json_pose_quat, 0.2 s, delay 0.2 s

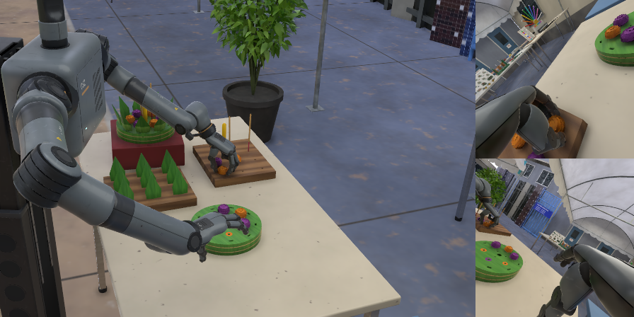R 470 -165 172, 29 41 -87, 66 57 49, 96, tips 17 -13 122, 29 106 123, 6 107 125, -18 107 121. L 440 424 48, 0 0 -100, -99 16 0, 28, tips 17 -23 123, 25 -67 124, 6 -68 125, -13 -40 62. Base. Camera 547 -1357 1038, -3 88 -47, 100 5 3
{"right": {"position": [0.470, -0.165, 0.172], "rotation": [0.053, 0.388, 0.885, 0.253], "gripper": 0.096, "thumb": [0.017, -0.013, 0.122], "index": [0.029, 0.106, 0.123], "middle": [0.006, 0.107, 0.125], "ring": [-0.018, 0.107, 0.121]}, "left": {"position": [0.440, 0.424, 0.048], "rotation": [0.001, -0.650, 0.760, 0.000], "gripper": 0.028, "thumb": [0.017, -0.023, 0.123], "index": [0.025, -0.067, 0.124], "middle": [0.006, -0.068, 0.125], "ring": [-0.013, -0.040, 0.062]}, "base": [0.000, 0.000, 0.000]}

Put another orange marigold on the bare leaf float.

{"right": {"index": [0.029, 0.106, 0.124]}, "left": {"position": [0.440, 0.424, 0.059], "gripper": 0.013, "thumb": [0.017, -0.031, 0.122], "index": [0.025, -0.063, 0.123], "middle": [0.006, -0.063, 0.123], "ring": [-0.013, -0.041, 0.058]}}
